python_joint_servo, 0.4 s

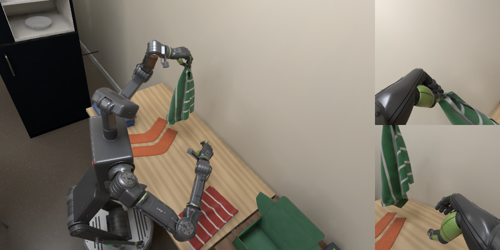R joints 65 46 -66 110 79 -32 35, 486 -5 1090, -6 69 -72, 82 45 36, 52, tips 15 13 124, 21 80 125, 4 81 125, -13 81 122, -27 82 110. L joints 107 45 -36 103 55 -109 29, 469 284 1450, 53 12 -84, -85 5 -53, 0, tips 15 -39 125, 22 -49 125, 4 -48 125, -13 -47 122, -28 -49 109. Torso joints 469. Base. Camera -4 -795 2217, 31 62 -72, 94 -31 14
right.servo_j([1.126, 0.798, -1.144, 1.925, 1.386, -0.557, 0.609])
right.gripper.move(0.052)
right.move_thumb(0.015, 0.013, 0.124)
right.move_index(0.021, 0.080, 0.125)
right.move_middle(0.004, 0.081, 0.125)
right.move_ring(-0.013, 0.081, 0.122)
right.move_little(-0.027, 0.082, 0.110)
left.servo_j([1.871, 0.781, -0.633, 1.797, 0.952, -1.897, 0.500])
left.gripper.move(0.000)
left.move_thumb(0.015, -0.039, 0.125)
left.move_index(0.022, -0.049, 0.125)
left.move_middle(0.004, -0.048, 0.125)
left.move_ring(-0.013, -0.047, 0.122)
left.move_little(-0.028, -0.049, 0.109)
torso.move(0.469)
base.move(0.000, 0.000, 0.000)

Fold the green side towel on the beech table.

right.servo_j([1.024, 0.860, -1.106, 2.026, 1.159, -0.374, 0.575])
right.move_thumb(0.015, 0.014, 0.124)
right.move_little(-0.027, 0.083, 0.110)
left.servo_j([1.926, 0.787, -0.679, 1.787, 1.037, -1.848, 0.512])
left.move_thumb(0.021, -0.079, 0.102)
left.move_index(0.018, -0.027, 0.114)
left.move_middle(0.006, -0.036, 0.119)
left.move_ring(-0.013, -0.048, 0.122)
